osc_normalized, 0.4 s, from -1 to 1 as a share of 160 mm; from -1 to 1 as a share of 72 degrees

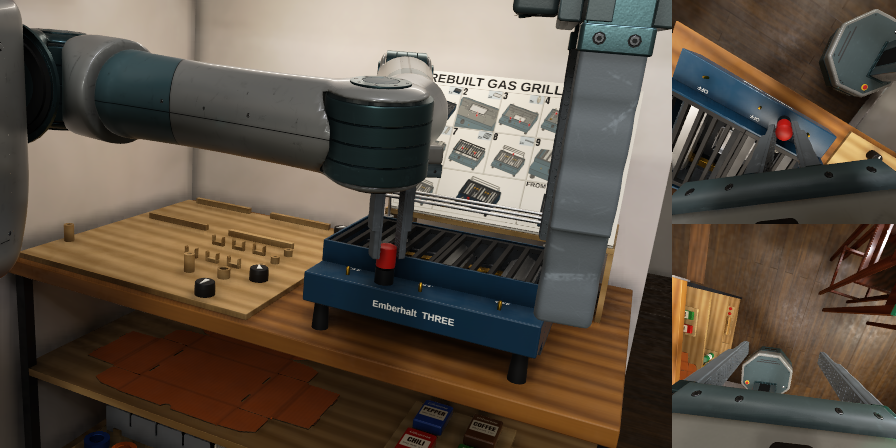R 668 -96 361, 0 0 -100, 0 -100 0, 128. L 454 497 154, 0 0 -100, -85 -52 0, 29. Base. Camera 644 -469 468, -26 92 -27, 95 29 8

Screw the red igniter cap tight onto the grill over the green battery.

[0.000, 0.000, 0.000, 0.000, 0.000, 0.000, -1.00, -0.002, -0.002, 0.000, 0.000, 0.000, 0.000, 0.39, 0.000, 0.000, 0.000]
